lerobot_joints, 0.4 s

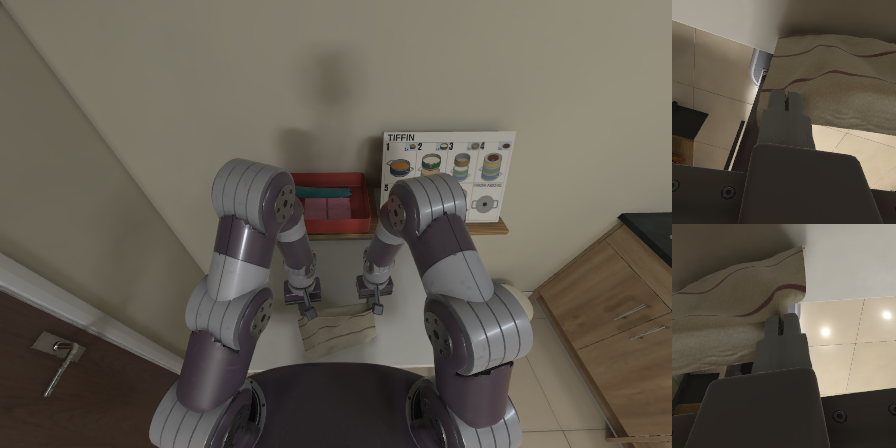R joints -15 29 28 112 -1 14 8, 359 -110 273, -4 -2 -100, 15 -99 1, 2. L joints -20 49 -17 140 -2 14 31, 326 93 295, -10 4 -99, 15 -99 -6, 1. Torso joints 885. Base. Head 0 48. Camera 22 0 1009, 67 0 -74, 0 -100 0
{"right_j1.pos": -15.2, "right_j2.pos": 28.9, "right_j3.pos": 27.7, "right_j4.pos": 111.5, "right_j5.pos": -1.4, "right_j6.pos": 14.5, "right_j7.pos": 8.2, "right_grip.pos": 2, "left_j1.pos": -20.2, "left_j2.pos": 48.6, "left_j3.pos": -17.2, "left_j4.pos": 140.2, "left_j5.pos": -1.6, "left_j6.pos": 14.5, "left_j7.pos": 30.7, "left_grip.pos": 1, "t1.pos": 884.6, "forward.pos": 0.0, "left.pos": 0.0, "turn_left.pos": 0.0, "pan.pos": -0.1, "tilt.pos": 48.0}

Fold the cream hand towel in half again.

{"right_j1.pos": -14.5, "right_j2.pos": 31.0, "right_j3.pos": 27.0, "right_j4.pos": 107.7, "right_j5.pos": -1.4, "right_j6.pos": 12.4, "right_j7.pos": 4.6, "right_grip.pos": 0, "left_j1.pos": -17.8, "left_j2.pos": 49.5, "left_j3.pos": -17.1, "left_j4.pos": 138.2, "left_j5.pos": -1.3, "left_j6.pos": 12.1, "left_j7.pos": 30.8, "left_grip.pos": 0, "t1.pos": 884.6, "forward.pos": 0.0, "left.pos": 0.0, "turn_left.pos": 0.0, "pan.pos": -0.1, "tilt.pos": 48.0}
